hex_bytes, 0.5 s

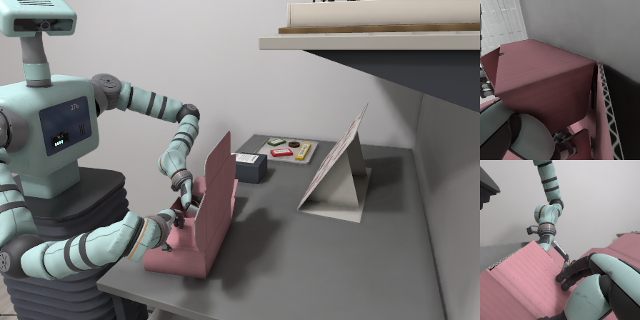R -175 474 676, 11 90 43, 23 -44 87, 50, tips 12 9 104, 17 73 106, 3 69 105. L -114 541 884, 81 58 -11, 19 -9 98, 0, tips 13 -26 103, 17 -36 103, 4 -35 104. Base. Camera 578, -1 39 92, 100 3 0

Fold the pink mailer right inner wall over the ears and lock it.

7EB7F789EA408028016638008008008047E27F9800800800800800800800800800FFF800800800800800800800800800800800800
